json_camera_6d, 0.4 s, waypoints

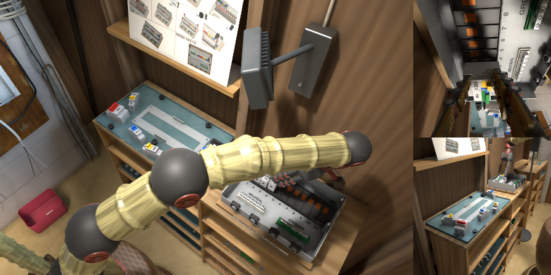R 243 116 926, -35 33 88, -62 62 -48, 43. Base. Camera 919, -1 -61 -79
{"arm": {"position": [0.243, 0.116, 0.926], "rotation": [0.703, 0.711, 0.013, -0.621, 0.621, -0.478], "gripper": 0.043}, "base": [0.000, 0.000, 0.000]}

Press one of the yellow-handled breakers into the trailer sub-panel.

{"arm": {"position": [0.239, 0.116, 0.928], "rotation": [0.716, 0.698, 0.026, -0.619, 0.651, -0.439], "gripper": 0.033}, "base": [0.000, 0.000, 0.000]}
